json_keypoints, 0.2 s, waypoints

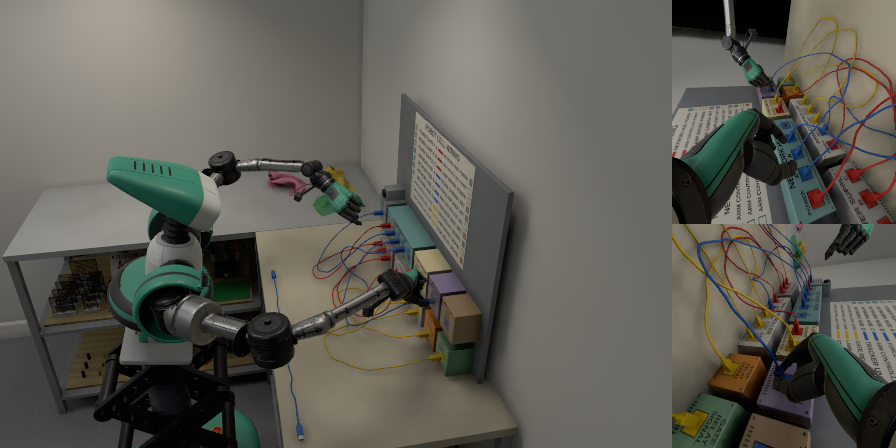R 713 -193 168, 69 3 -72, 0 100 4, 2, tips 16 36 124, 16 61 125, 7 45 63, -10 43 56, -22 42 51. L 619 189 233, 72 -1 -70, 2 100 1, 18, tips 15 -24 124, 15 -70 125, 7 -44 74, -10 -40 66, -22 -39 59. Base. Camera 235 -1351 1091, 18 86 -48, 98 -20 -1
{"right": {"points": [630.0, -195.9, 253.9, 713.1, -203.6, 167.1, 713.2, -182.0, 167.9], "thumb": [16.3, 36.0, 123.9], "index": [15.9, 60.6, 124.6], "middle": [6.6, 44.7, 62.8], "ring": [-10.0, 42.7, 56.4], "little": [-21.8, 42.0, 50.9]}, "left": {"points": [533.5, 189.7, 317.2, 619.8, 207.4, 233.6, 619.1, 169.8, 233.4], "thumb": [15.5, -24.2, 124.0], "index": [14.8, -69.8, 125.4], "middle": [6.7, -43.8, 74.3], "ring": [-9.8, -40.2, 65.7], "little": [-21.6, -38.9, 59.4]}, "base": [0.0, 0.0, 0.000]}

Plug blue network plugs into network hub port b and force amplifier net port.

{"right": {"points": [627.0, -195.1, 252.8, 710.8, -203.1, 166.7, 710.9, -183.2, 167.3], "thumb": [15.0, 49.4, 119.7], "index": [18.0, 46.7, 119.7], "middle": [6.6, 44.7, 62.7], "ring": [-10.2, 43.2, 56.3], "little": [-21.5, 41.1, 51.0]}, "left": {"points": [535.1, 189.9, 316.5, 621.0, 207.3, 232.3, 620.3, 169.4, 232.3], "thumb": [15.3, -24.3, 124.0], "index": [14.5, -70.8, 125.1], "middle": [6.6, -43.9, 74.5], "ring": [-9.9, -40.2, 65.5], "little": [-21.4, -38.9, 59.5]}, "base": [-0.1, 0.4, 0.000]}
